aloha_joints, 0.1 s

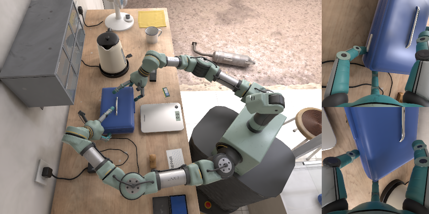R joints 95 -5 -67 54 -122 90 -156, 625 176 55, 25 53 -81, 95 4 31, 103, tips 0 -49 147, 80 46 142, -33 19 147. L joints 104 58 -87 60 -92 110 -109, 575 396 54, 21 -58 -79, 9 -79 61, 101, tips 0 101 137, 25 -15 147, -38 -23 147. Torso joints 164. Camera 94 571 962, 32 -41 -85, -76 -65 3
[1.815, 1.010, -1.510, 1.048, -1.607, 1.917, -1.894, 0.71, 0.000, 0.101, 0.137, 0.025, -0.015, 0.147, -0.038, -0.023, 0.147, 1.660, -0.083, -1.166, 0.946, -2.126, 1.569, -2.721, 0.73, 0.000, -0.049, 0.147, 0.080, 0.046, 0.142, -0.033, 0.019, 0.147, 0.164]

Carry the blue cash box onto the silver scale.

[1.838, 0.997, -1.545, 1.070, -1.568, 1.883, -1.853, 0.63, 0.000, 0.101, 0.137, 0.024, -0.014, 0.147, -0.037, -0.022, 0.147, 1.673, -0.113, -1.167, 0.914, -2.125, 1.564, -2.718, 0.65, 0.000, -0.048, 0.147, 0.080, 0.046, 0.142, -0.032, 0.019, 0.147, 0.161]
